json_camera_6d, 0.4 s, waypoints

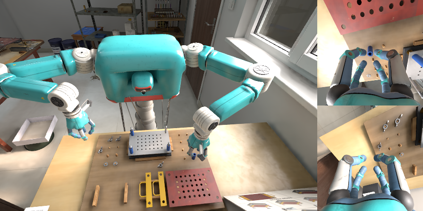R -321 124 644, -1 74 67, 47 60 -65, 28, tips 0 -21 123, 21 0 124, 0 21 123, -21 0 123. L 165 207 663, -1 74 67, -80 40 -45, 28, tips 0 21 124, 21 0 123, 0 -21 123, -20 0 123. Base. Camera 671, 1 -74 -67
{"right": {"position": [-0.321, 0.124, 0.644], "rotation": [0.882, -0.312, 0.354, 0.471, 0.596, -0.650], "gripper": 0.028, "thumb": [0.000, -0.021, 0.123], "index": [0.021, 0.000, 0.124], "middle": [0.000, 0.021, 0.123], "ring": [-0.021, 0.000, 0.123]}, "left": {"position": [0.165, 0.207, 0.663], "rotation": [0.603, 0.539, -0.589, -0.798, 0.400, -0.451], "gripper": 0.028, "thumb": [0.000, 0.021, 0.124], "index": [0.021, 0.000, 0.123], "middle": [0.000, -0.021, 0.123], "ring": [-0.020, 0.000, 0.123]}, "base": [0.000, 0.000, 0.000]}

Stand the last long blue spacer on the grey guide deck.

{"right": {"position": [-0.321, 0.124, 0.644], "rotation": [0.882, -0.312, 0.354, 0.471, 0.596, -0.650], "gripper": 0.028, "thumb": [0.000, -0.021, 0.123], "index": [0.020, 0.000, 0.124], "middle": [0.000, 0.021, 0.123], "ring": [-0.021, 0.000, 0.124]}, "left": {"position": [0.165, 0.227, 0.682], "rotation": [0.603, 0.539, -0.588, -0.798, 0.400, -0.451], "gripper": 0.029, "thumb": [0.000, 0.021, 0.124], "index": [0.021, 0.000, 0.123], "middle": [0.000, -0.021, 0.123], "ring": [-0.021, 0.000, 0.123]}, "base": [0.000, 0.000, 0.000]}
